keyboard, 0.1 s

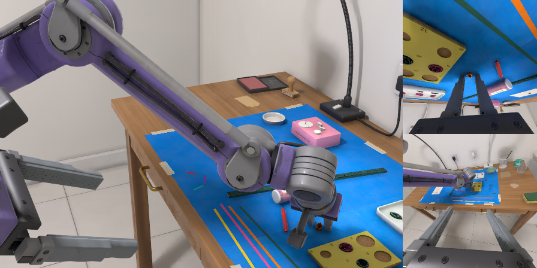R -96 287 376, 61 54 58, 50 31 -81, 80. L 230 573 719, 27 80 53, -90 0 45, 23. Camera 1339, 0 47 88, 100 0 0

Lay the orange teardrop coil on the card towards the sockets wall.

L> f1 s1 x3
